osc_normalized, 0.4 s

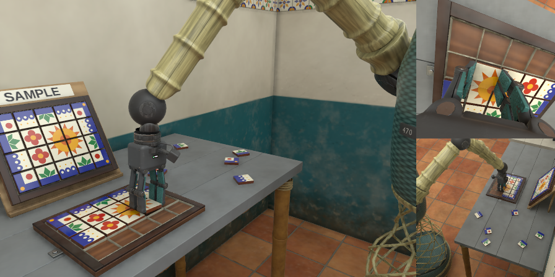R 813 -65 41, 6 6 -100, 69 72 8, 49. Base. Camera 722 671 410, -8 -96 -28, -100 9 -1

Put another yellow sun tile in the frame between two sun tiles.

[-0.002, 0.001, -0.015, 0.000, 0.001, -0.014, -0.15, 0.000, 0.000, 0.000]
